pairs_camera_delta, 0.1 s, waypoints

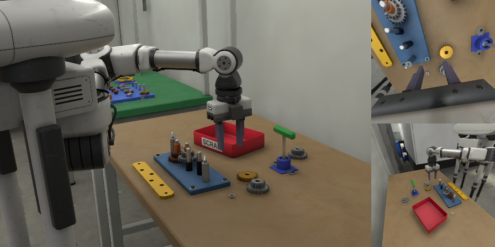R 120 53 1166, 6 95 30, 91 -17 37, 47. Base. Camera 1340, -5 -95 -30

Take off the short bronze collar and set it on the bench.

position x=-24 y=-9 z=+14 rotation rx=+0.2 ry=-0.1 rz=+0.3 | base forward=+0 left=+0 turn_left=+0.0
